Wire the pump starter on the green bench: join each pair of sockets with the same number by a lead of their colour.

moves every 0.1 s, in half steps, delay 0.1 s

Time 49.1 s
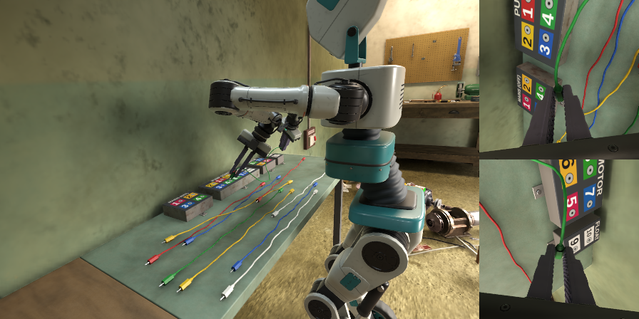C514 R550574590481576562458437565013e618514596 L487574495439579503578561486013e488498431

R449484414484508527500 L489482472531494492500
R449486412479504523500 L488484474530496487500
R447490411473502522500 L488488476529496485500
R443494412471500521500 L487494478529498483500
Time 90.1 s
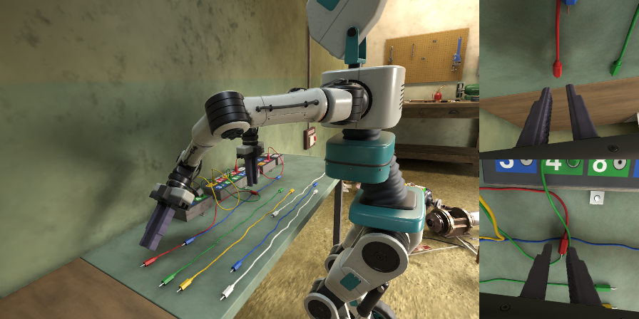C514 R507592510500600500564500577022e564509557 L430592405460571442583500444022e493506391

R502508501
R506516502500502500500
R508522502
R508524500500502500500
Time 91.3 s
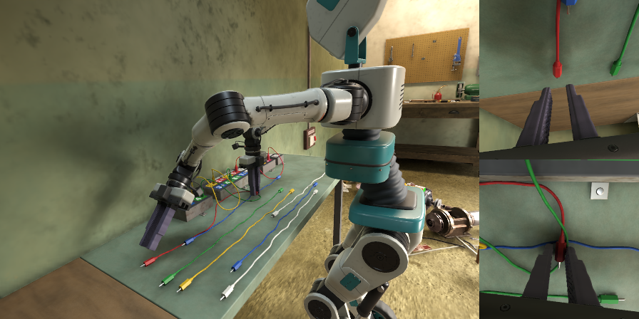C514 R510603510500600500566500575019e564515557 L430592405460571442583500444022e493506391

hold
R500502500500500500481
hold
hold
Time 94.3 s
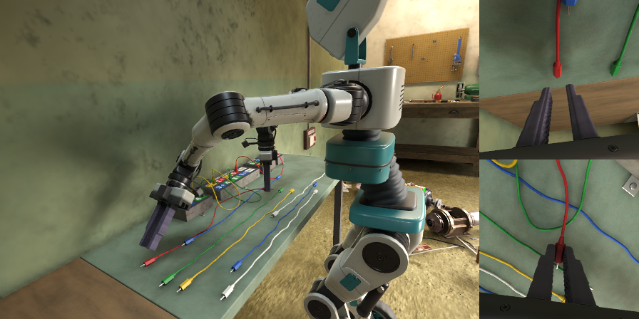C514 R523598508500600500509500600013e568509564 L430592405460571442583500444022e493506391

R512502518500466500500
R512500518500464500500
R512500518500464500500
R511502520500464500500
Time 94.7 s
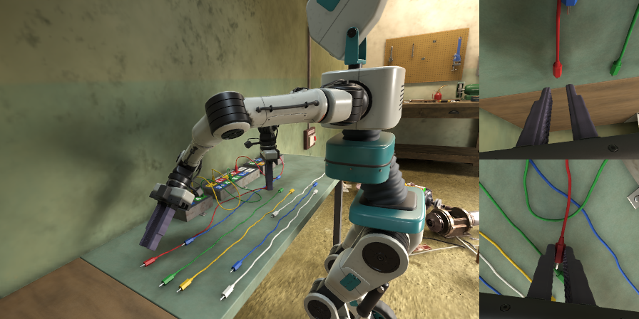C514 R526598512500600500482500598013e570508568 L430592405460571442583500444022e493506391

R511502520500464500500
R511502522500464500500
R510506523500462500500
R508508523500462500500
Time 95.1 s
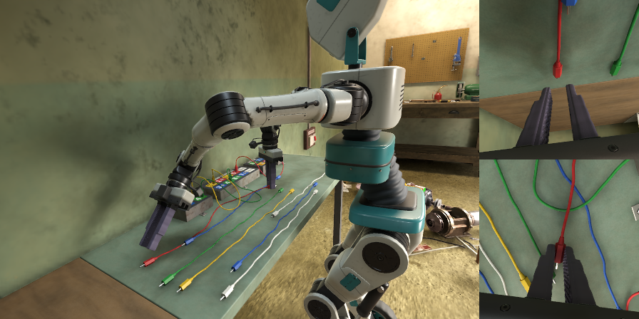C514 R528599517500600500451500587013e574508572 L430592405460571442583500444022e493506391

R508508525501464498500
R510506525501464498500
R508508523500466500500
R507510521500470500500
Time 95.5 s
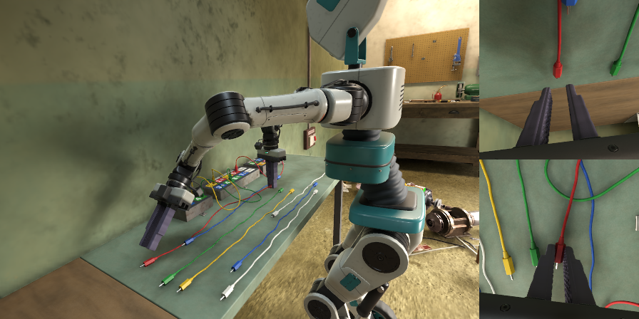C514 R530601522500600500430500571013e577509575 L430592405460571442583500444022e493506391

R506512516500478500500
R504512509500486500500
R501512504
R499510502500498500510
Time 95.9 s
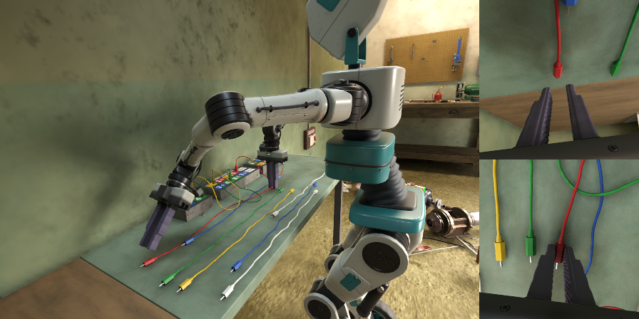C514 R531604524500600500423500564013e578510576 L430592405460571442583500444022e493506391

R500504500500500500509
hold
hold
hold
R500494500502500499500
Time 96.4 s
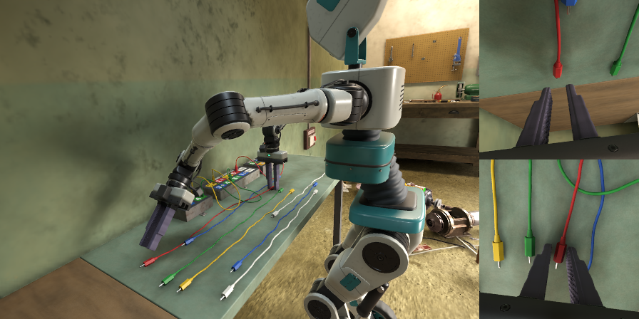C514 R531604524500600500423500564022e578510576 L430592405460571442583500444022e493506391

R500488500505500497500
R498482499508500494500
R498478499513500489500
R498480499519500484500
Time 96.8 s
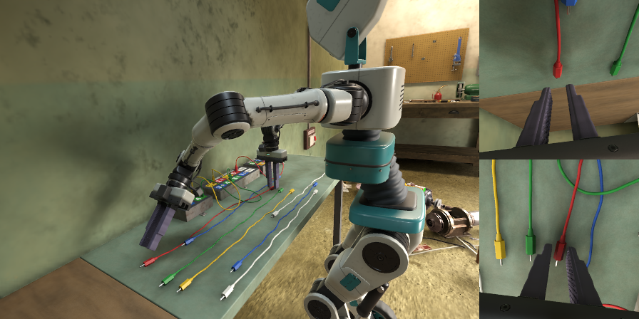C514 R531601524504600505423500564022e574508572 L430592405460571442583500444022e493506391

R499484498522500481500
R500486500524500480500
R498486499524500480500
R499486498524500480500
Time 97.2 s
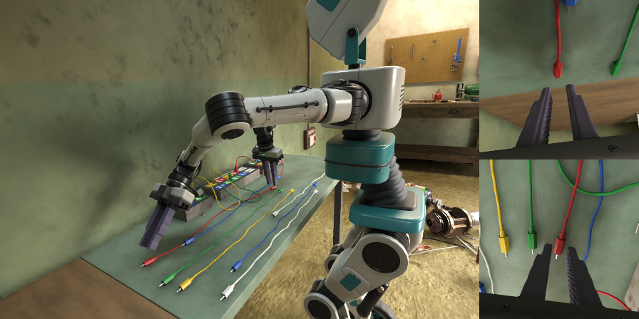C514 R530597524518596522423500564022e565506559 L430592405460571442583500444022e493506391

R499486498524500480500
R499486498522500481500
R499488498521500483500
R499490498516498488500
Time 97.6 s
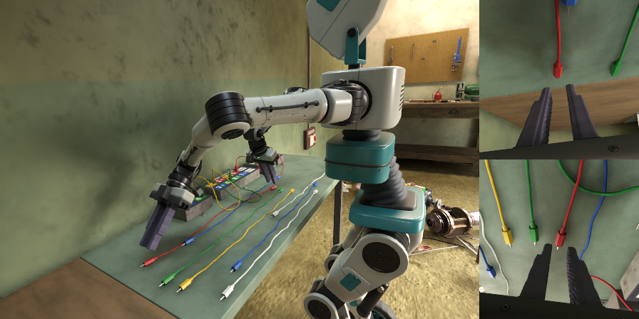C514 R530594524534585540424500565022e558508544 L430592405460571442583500444022e493506391

R499494498510498492500
hold
R500500500502500499500
hold
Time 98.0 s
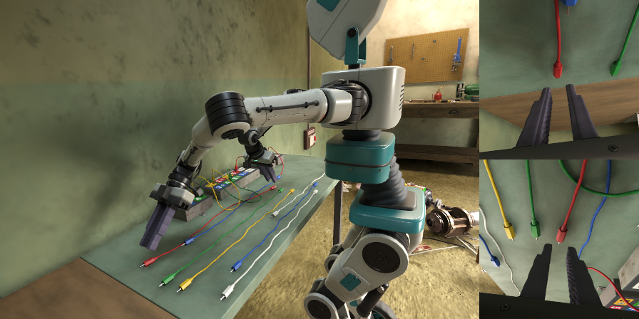C514 R530593523537582544423500564022e557509540 L430592405460571442583500444022e493506391

R500500500
L500500500500502500500
R499502502500504500500 L500504500500506500500
R499506502500506500500 L500508500500510500500
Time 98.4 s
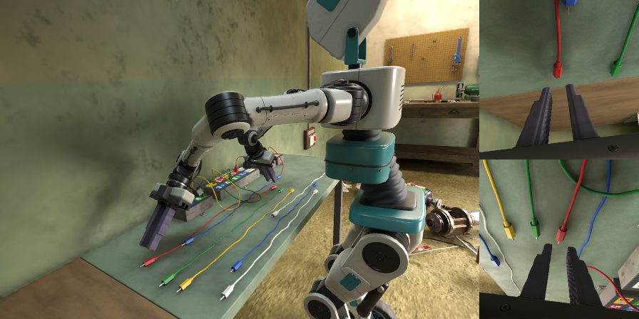C514 R530593523537582544424500565022e557510539 L430593405459571443581500442022e493506390

R501512502500508500500e501504498 L501514498500516500500e511512476
R501520502499510502500 L501518496500520500500e515514469
R500526500499508502500 L501526498500518500500
R502530501500506500500 L500530500500512500500
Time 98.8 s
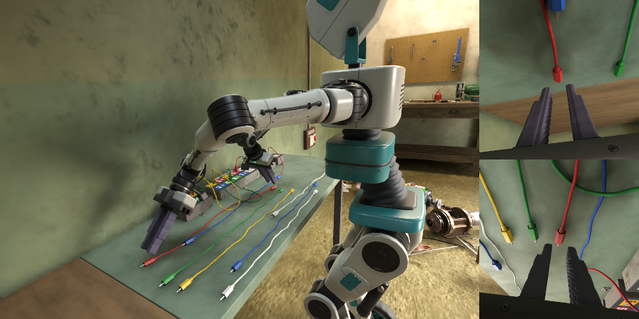C514 R530597524540582541428500570022e557512539 L430597405452571448573500432022e495509385

R500528500 L500528500
R500526500 L501524498
R500518500 L500518500
R500510500 L500512500
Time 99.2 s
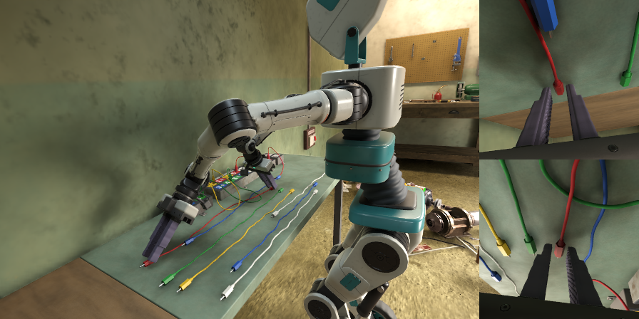C514 R530602524541582541429500571022e557516537 L430602405451571449572500430022e495510387

hold
hold
R500502500500500500478 L500502500500500500478
hold
hold
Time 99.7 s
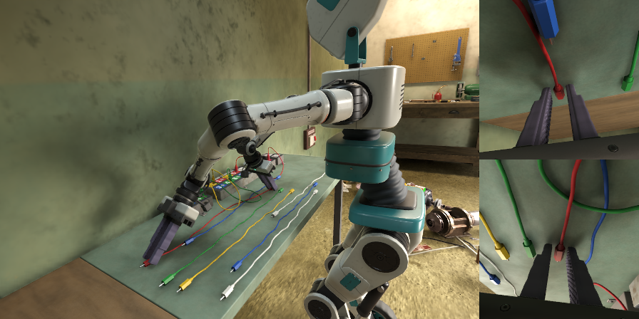C514 R530603524540582541429500571022e557516537 L430603405451571449572500430022e495511387

hold
hold
hold
hold
hold
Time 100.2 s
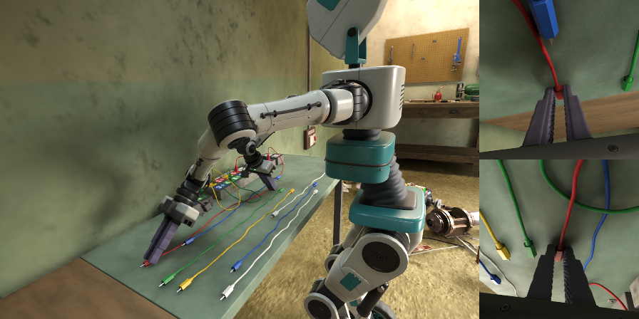C514 R530603524541582541429500571013e557516537 L430603405451571449572500430013e495511387

R498494501 L498494499
R498486501 L500484500
R498474501501500504500 L503472505504500501500
R498466499502500509500 L508466510510500503500
R494464498505500514500 L512462516517498507500
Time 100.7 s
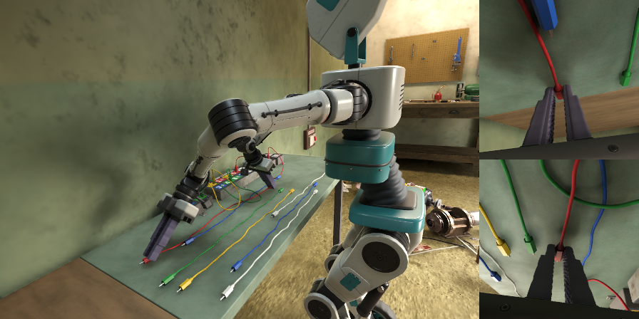C514 R530599524538583541429497571013e557511540 L431598405450572451572502430013e497509383

R490464497505502518500 L518464524523498508500
R488468497508502525500 L525468531527498509500
R486472496509502529500 L529472537533496509500
R486474496509504529500 L529474539535496509500
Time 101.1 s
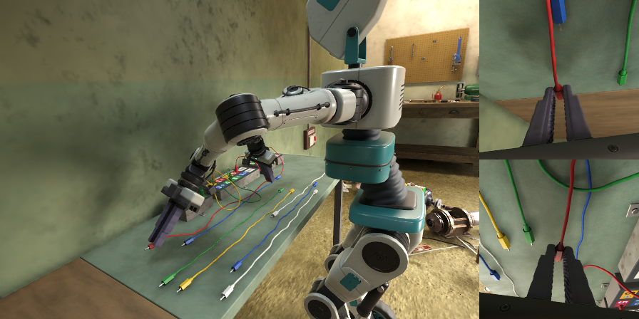C514 R527591523522586546432479570013e558503544 L436590413446577466572523435013e503507373

R485474496509504529500 L529476539534496511500
R482474497511504530500 L528474541534494511500
R482472499511506530500 L528474543535494509500
R482472499509506529500 L526474542533492509500
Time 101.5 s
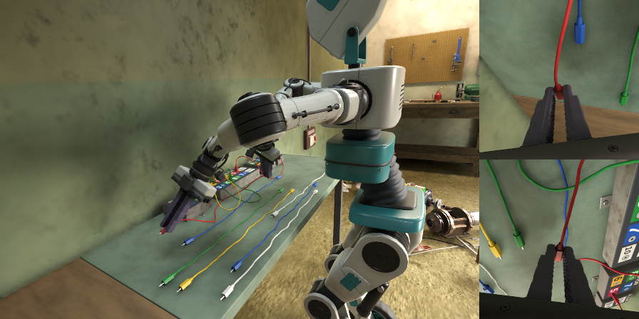C514 R524585522506586551440462571013e559495544 L442585420440578483572542445013e510507366

R482472499506506531500 L524474542532492511500
R479472501504508530500 L521472545532490511500
R477472502501508527500 L521472545533490509500
R475474501495506528500 L519474544533488507500
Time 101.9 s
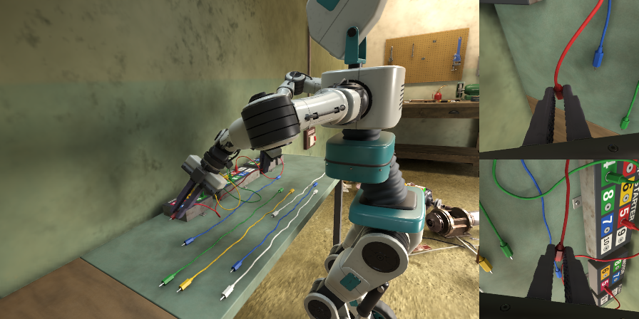C514 R519579522489583555455447572013e560490545 L447578430435576498571560463013e513507362

R473476501488504528500 L517474546533488507500
R470476502483502524500 L514474547531488506500
R466476503481500524500 L514476549532488503500
R464478505479500523500 L509476552532488496500
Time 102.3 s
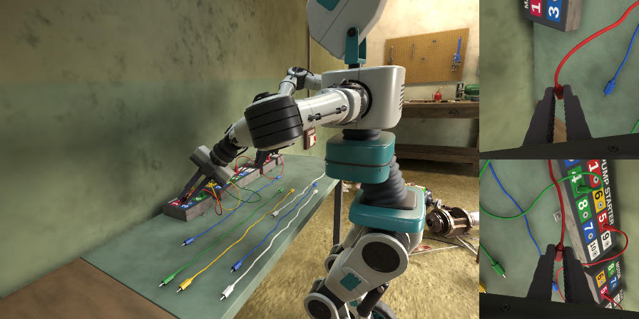C514 R513573523473584547468447578013e565485553 L451573441430571510570570487013e513507363

R464478505477500523500 L505476551530492489500
R461476508477500525500 L501478552527496484500
R458476511477500525500 L501480552526498480500
R455478513477500523500 L496480553527498476500e488486513
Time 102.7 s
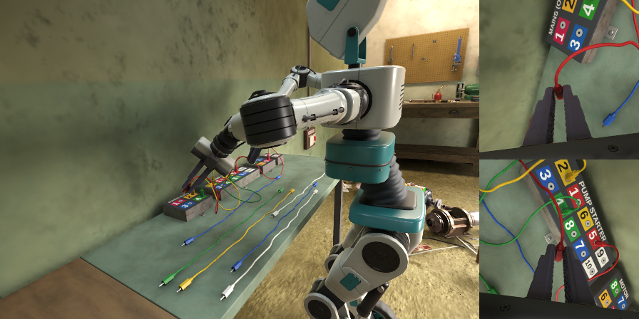C514 R503568524456585530478458588013e571485564 L452567454438574524578562508013e510506365

R453480514477500523500 L490484553528500474500
R452486518477500523500 L484488552525500476500
R451490522477500525500 L481492549525500476500
R449492521477500525500 L479496548526500474500
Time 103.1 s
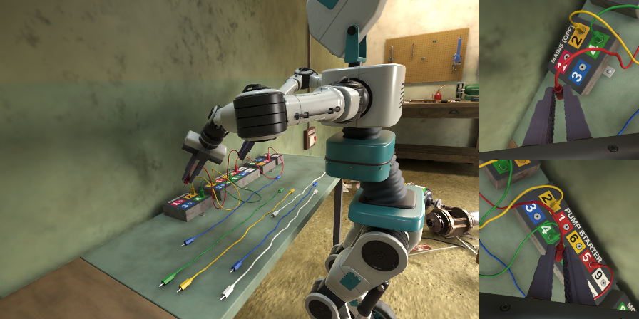C514 R493564528443581517484469594013e578489573 L449564464451578538587546518013e507504369

R449496521477498523500 L475498547528500474500
R448496523477498523500e529534531 L469498546527500476500e479494525
R450496524477500525500e528538528 L470500544525500476500
R454500523477500525500e524546525 L469500537525500476500
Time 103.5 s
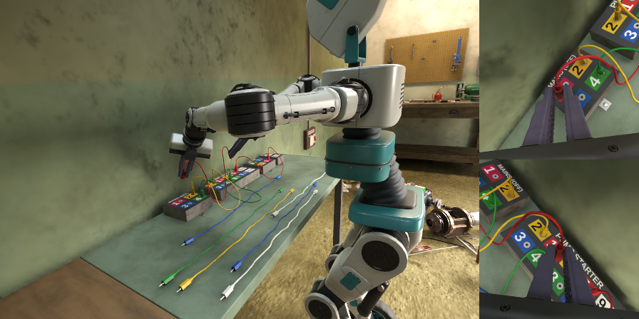C514 R482563533430571503488484598013e584497580 L443564475466577554594523525013e502503374

R459504520479500523500 L473508532525500478500
R469520514483500518500 L479520525521500483500
R480536511486500513500 L485534517514500487500
R490550506492500508500 L494548509508500492500
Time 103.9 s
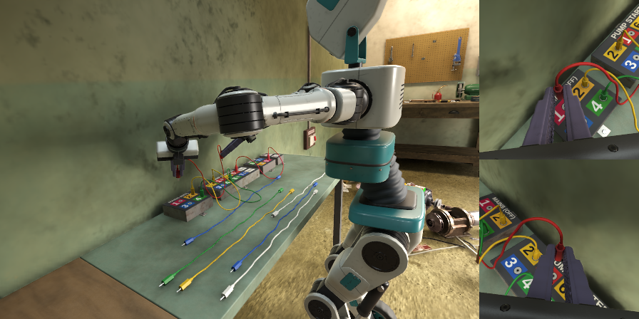C514 R474566536420559493489498599013e587509584 L437567481478572566596504527013e499506380

R497558503 L499560502505500495500
R498556499499500502500e500544494 L500558500
R501550498e498534493 L500550500
R502538501 L500538500
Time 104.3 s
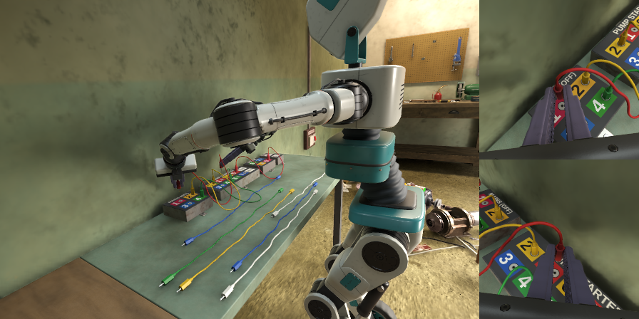C514 R473579537418557491489500599013e588519583 L436579482481570569596500527013e497511382

R500524500 L502524501
hold
hold
L500500500
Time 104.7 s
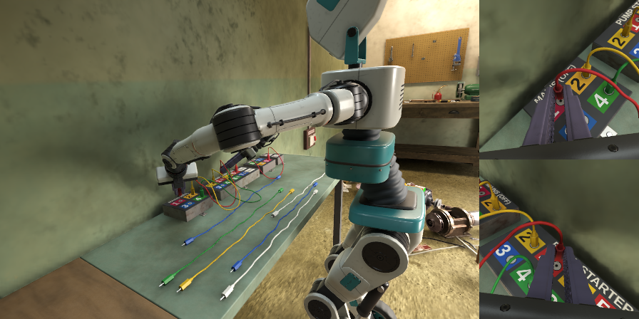C514 R473583537418557491489500599013e588521582 L436584482480570569596500527013e497512382

hold
R500502500
R500504500 L500502500
R500508500 L498506499
R500510500 L498510499
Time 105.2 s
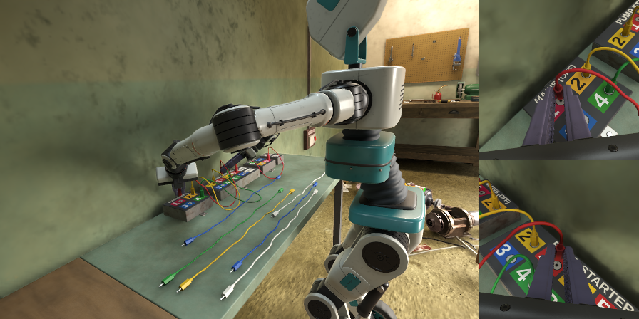C514 R473584537418557491489500599013e588522582 L436584482480570569596500527013e497513383

R500512500 L500512500
R500514500 L500512500500498500500
R500516500 L500512500
R502518501 L501518498498500499500
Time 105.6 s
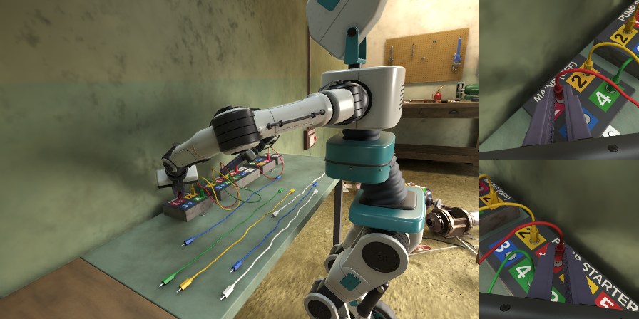C514 R473587537418557491489500599013e588524582 L436587482480570569596500528013e497514383

R504522501501500498500 L501524496496500499500
R506532502500500494500 L502532494494500498500
R506540500501500490500e489500493 L502540492493500496500
R510546501501502490500e489498493 L503546490491500495500
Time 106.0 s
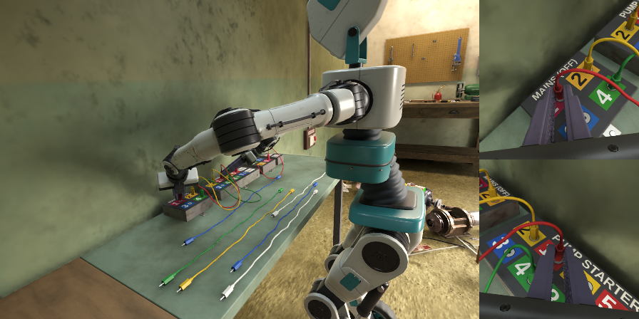C514 R473589537418556491489499599013e588526581 L436589482479570568596501528013e497515384

R510554501499502487500e493502494 L503554488489500495500
R512552501e493502494 L503548488
R510546501e493498496 L503546488
R508534500501500490500e496496499 L503534490491502495500
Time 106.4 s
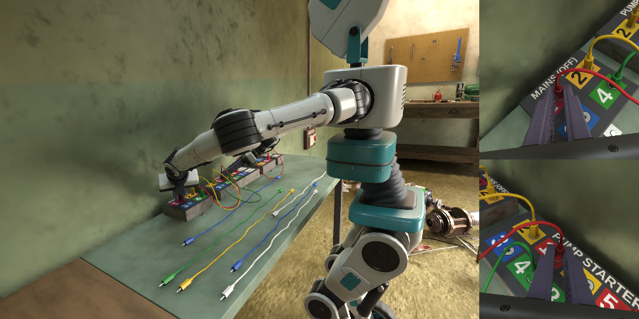C514 R473590537418556491489499599013e587527580 L436590482479570568596501528013e496515385

R504518499500500494500 L502520494495502497500
R502508501499500496500 L501510496497500497500
R500498500499500498500 L501500498499500498500
L501498498
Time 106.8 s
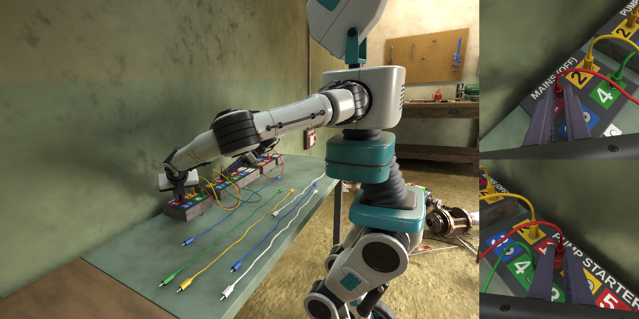C514 R473590537418557491489500599013e588526581 L436590482480570569596500528013e497515384

hold
L501498498500500500500
hold
hold
R501496498502500501510 L501498498500500500510
